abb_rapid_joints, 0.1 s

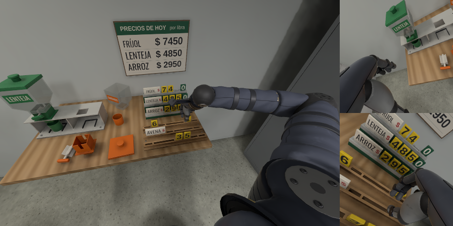R joints 81 78 -82 129 -128 78 -107, 476 -340 925, 2 -1 -100, 94 -33 2, 16, tips 15 31 124, 23 62 126, 6 63 126, -10 40 66, -22 39 59. L joints -11 120 30 107 104 -65 33, 498 354 1146, 0 0 -100, -100 0 0, 96, tips 15 12 123, 21 -106 124, 4 -106 125, -13 -107 122, -28 -104 102. Torso joints 627. Base. Head -31 41. Camera 123 -43 1347, 65 -39 -65, -51 -86 0
T_ROB_R: MoveAbsJ [80.6,78.4,-81.7,128.9,-128.3,77.9,-106.6], vmax, fine, tool0;
T_ROB_R: g_MoveTo 16.3;
T_ROB_R: Set_thumb [15.0,31.2,124.4];
T_ROB_R: Set_index [23.3,62.5,125.7];
T_ROB_R: Set_middle [5.7,62.5,125.6];
T_ROB_R: Set_ring [-9.5,40.2,65.7];
T_ROB_R: Set_little [-21.6,39.0,59.3];
T_ROB_L: MoveAbsJ [-10.6,119.8,30.3,106.9,104.2,-64.9,32.9], vmax, fine, tool0;
T_ROB_L: g_MoveTo 96.0;
T_ROB_L: Set_thumb [15.0,12.0,123.1];
T_ROB_L: Set_index [21.1,-105.6,124.2];
T_ROB_L: Set_middle [4.0,-106.2,125.3];
T_ROB_L: Set_ring [-12.6,-106.9,121.5];
T_ROB_L: Set_little [-28.1,-104.4,102.2];
Set_torso [626.7];
Set_base [0.0,0.0,0.0];
Set_head [-30.8,40.9];

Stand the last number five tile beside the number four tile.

T_ROB_R: MoveAbsJ [76.6,81.5,-83.6,135.9,-132.7,77.6,-101.2], vmax, fine, tool0;
T_ROB_R: g_MoveTo 16.1;
T_ROB_R: Set_thumb [15.1,31.2,124.4];
T_ROB_R: Set_ring [-9.6,40.4,65.2];
T_ROB_R: Set_little [-20.6,39.6,59.3];
T_ROB_L: MoveAbsJ [-10.7,119.9,30.3,106.8,104.2,-64.8,33.0], vmax, fine, tool0;
Set_base [0.1,0.0,0.0];
